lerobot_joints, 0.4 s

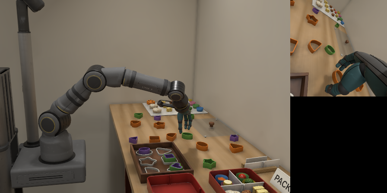R joints 26 38 17 69 25 58 -72, 598 -48 100, 1 -2 -100, 68 73 -1, 48, tips 13 9 104, 18 69 105, 4 70 105. Torso joints 478. Base. Camera 198 -1232 547, 18 95 -24, 98 -19 1
{"j1.pos": 26.0, "j2.pos": 37.6, "j3.pos": 16.8, "j4.pos": 68.6, "j5.pos": 24.9, "j6.pos": 57.9, "j7.pos": -71.8, "grip.pos": 60, "thumb_x.pos": 12.6, "thumb_y.pos": 8.6, "thumb_z.pos": 104.5, "index_x.pos": 18.1, "index_y.pos": 69.3, "index_z.pos": 105.3, "middle_x.pos": 3.7, "middle_y.pos": 70.0, "middle_z.pos": 105.3, "t1.pos": 477.9, "forward.pos": 0.0, "left.pos": 0.0, "turn_left.pos": 0.0}

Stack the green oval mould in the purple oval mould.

{"j1.pos": 11.4, "j2.pos": 42.2, "j3.pos": 13.5, "j4.pos": 61.6, "j5.pos": 20.2, "j6.pos": 50.6, "j7.pos": -53.2, "grip.pos": 60, "thumb_x.pos": 12.3, "thumb_y.pos": 8.1, "thumb_z.pos": 104.5, "index_x.pos": 18.1, "index_y.pos": 69.2, "index_z.pos": 105.3, "middle_x.pos": 3.7, "middle_y.pos": 70.4, "middle_z.pos": 105.3, "t1.pos": 477.9, "forward.pos": 0.0, "left.pos": 0.0, "turn_left.pos": 0.0}
